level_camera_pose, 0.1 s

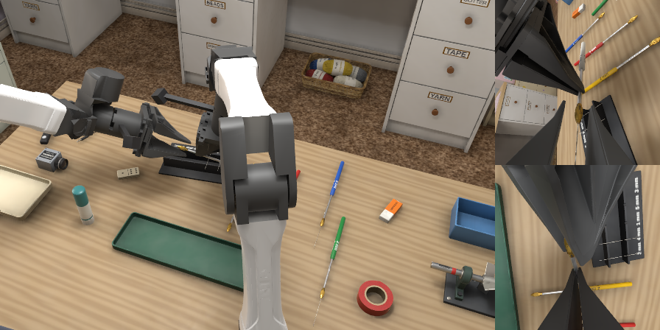R -80 715 739, -13 98 14, 15 -12 98, 3. L -113 712 746, 91 40 10, -34 86 -39, 26. Camera 1642, 2 71 70, 100 -2 0
R480679435487598514515488598003 L472678436591540510466586461026

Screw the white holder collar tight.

R480679435487598514515488598000 L472678436591541509465585461022
